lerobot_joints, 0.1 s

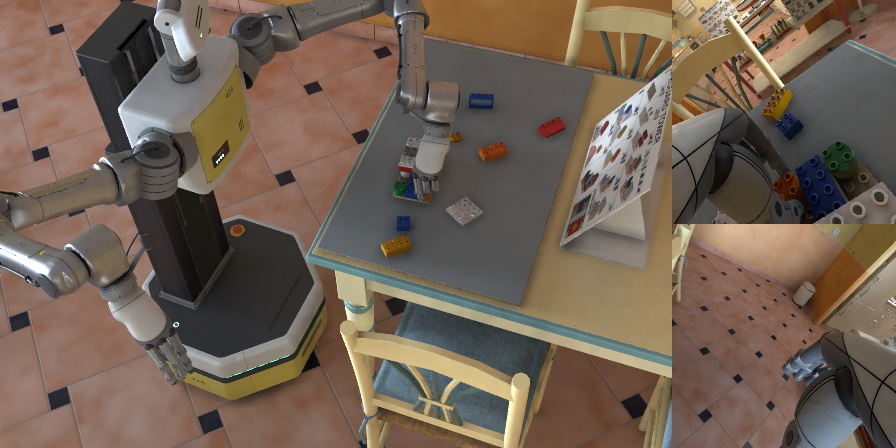R joints 82 134 -70 101 -76 70 -165, 371 -621 284, 0 0 -100, 90 -43 0, 104, tips 9 -10 133, 25 112 135, 7 113 135, -11 113 131. L joints 84 62 -80 113 106 -45 -21, 600 101 42, 2 0 -100, -13 99 0, 15, tips 15 -29 134, 17 -70 135, 7 -49 68, -11 -47 60. Torso joints 555. Base. Camera 1070 -1174 1608, -31 55 -78, 91 41 -7
{"right_j1.pos": 82.3, "right_j2.pos": 134.3, "right_j3.pos": -69.8, "right_j4.pos": 100.6, "right_j5.pos": -75.9, "right_j6.pos": 70.4, "right_j7.pos": -165.2, "right_grip.pos": 100, "right_thumb_x.pos": 8.8, "right_thumb_y.pos": -9.9, "right_thumb_z.pos": 133.1, "right_index_x.pos": 24.9, "right_index_y.pos": 112.3, "right_index_z.pos": 134.9, "right_middle_x.pos": 6.5, "right_middle_y.pos": 112.7, "right_middle_z.pos": 135.3, "right_ring_x.pos": -11.4, "right_ring_y.pos": 113.1, "right_ring_z.pos": 131.3, "left_j1.pos": 83.8, "left_j2.pos": 61.6, "left_j3.pos": -79.9, "left_j4.pos": 112.8, "left_j5.pos": 105.9, "left_j6.pos": -45.3, "left_j7.pos": -20.7, "left_grip.pos": 14, "left_thumb_x.pos": 15.0, "left_thumb_y.pos": -28.8, "left_thumb_z.pos": 133.8, "left_index_x.pos": 16.6, "left_index_y.pos": -70.4, "left_index_z.pos": 135.2, "left_middle_x.pos": 7.3, "left_middle_y.pos": -49.1, "left_middle_z.pos": 67.8, "left_ring_x.pos": -10.7, "left_ring_y.pos": -46.8, "left_ring_z.pos": 60.4, "t1.pos": 555.1, "forward.pos": 0.0, "left.pos": 0.0, "turn_left.pos": 0.0}

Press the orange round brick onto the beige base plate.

{"right_j1.pos": 82.3, "right_j2.pos": 134.3, "right_j3.pos": -69.8, "right_j4.pos": 100.6, "right_j5.pos": -75.9, "right_j6.pos": 70.4, "right_j7.pos": -165.2, "right_grip.pos": 100, "right_thumb_x.pos": 8.8, "right_thumb_y.pos": -9.9, "right_thumb_z.pos": 133.1, "right_index_x.pos": 24.9, "right_index_y.pos": 112.2, "right_index_z.pos": 134.9, "right_middle_x.pos": 6.5, "right_middle_y.pos": 112.7, "right_middle_z.pos": 135.4, "right_ring_x.pos": -11.4, "right_ring_y.pos": 113.0, "right_ring_z.pos": 131.4, "left_j1.pos": 83.3, "left_j2.pos": 61.4, "left_j3.pos": -80.1, "left_j4.pos": 112.7, "left_j5.pos": 105.6, "left_j6.pos": -45.0, "left_j7.pos": -20.8, "left_grip.pos": 0, "left_thumb_x.pos": 18.0, "left_thumb_y.pos": -61.8, "left_thumb_z.pos": 121.8, "left_index_x.pos": 21.6, "left_index_y.pos": -38.4, "left_index_z.pos": 122.2, "left_middle_x.pos": 7.3, "left_middle_y.pos": -49.2, "left_middle_z.pos": 67.9, "left_ring_x.pos": -10.7, "left_ring_y.pos": -46.9, "left_ring_z.pos": 60.4, "t1.pos": 555.0, "forward.pos": 0.0, "left.pos": 0.0, "turn_left.pos": 0.0}
